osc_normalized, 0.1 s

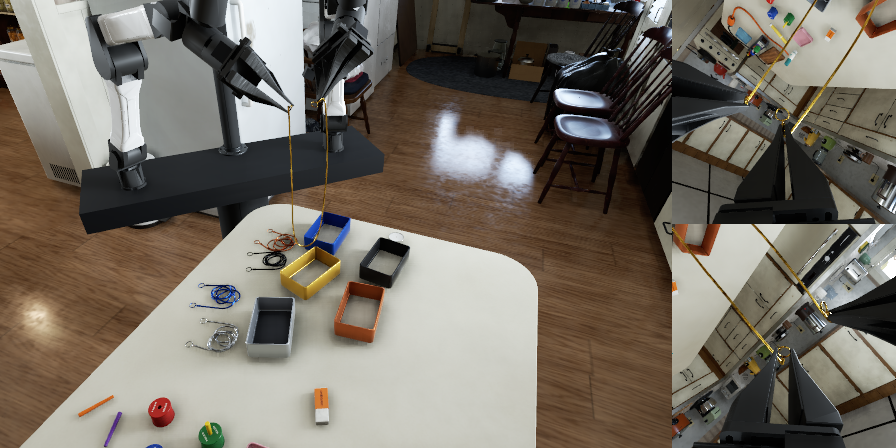R 509 10 399, 76 51 -40, -10 70 70, 12. L 498 82 402, 75 -49 -45, 14 77 -62, 2. Camera 1220 -210 679, -74 33 -59, 40 92 2

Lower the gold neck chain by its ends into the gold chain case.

[0.056, -0.017, 0.004, 0.033, -0.003, -0.032, 0.93, 0.054, -0.015, -0.004, 0.013, -0.028, -0.020, 1.00]
